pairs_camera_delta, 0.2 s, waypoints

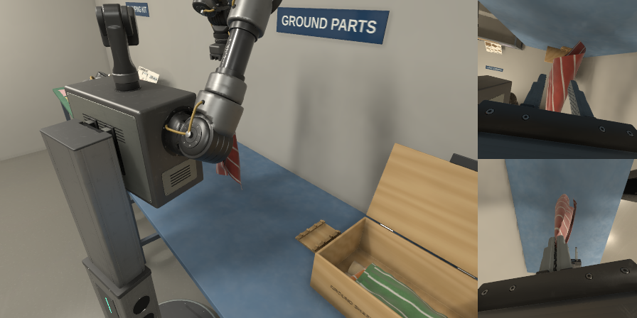R -39 -296 1047, 8 82 56, -61 48 -63, 2. L -238 -66 1367, 64 61 -46, 74 -34 58, 38. Base. Camera 803, -1 -87 -49

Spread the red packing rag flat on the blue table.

R: position x=+0 y=+0 z=+0 rotation rx=+0.0 ry=+0.2 rz=+0.1 grip=-2 | L: position x=+1 y=+0 z=-1 rotation rx=+1.1 ry=+0.1 rz=+0.9
